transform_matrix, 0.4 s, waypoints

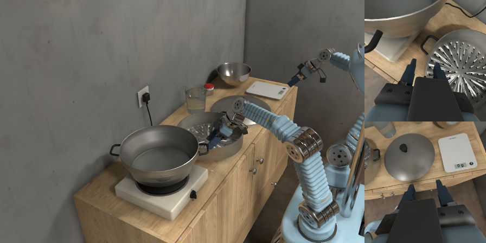R 377 -403 913, 64 0 -77, -1 -100 -1, 56. L 547 188 838, 55 28 -79, 45 -89 0, 46. Camera -56 1297 1735, 47 -71 -53, -85 -53 -5
right matrix: 0.765 -0.008 0.644 0.377 -0.009 -1.000 -0.001 -0.403 0.644 -0.005 -0.765 0.913; gripper: 0.056
left matrix: 0.701 0.451 0.553 0.547 0.355 -0.893 0.277 0.188 0.618 0.002 -0.786 0.838; gripper: 0.046

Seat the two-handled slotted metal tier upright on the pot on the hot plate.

right matrix: 0.766 -0.008 0.643 0.377 -0.010 -1.000 -0.001 -0.403 0.643 -0.005 -0.766 0.913
left matrix: 0.702 0.451 0.552 0.572 0.355 -0.893 0.278 0.191 0.618 0.001 -0.786 0.764; gripper: 0.036
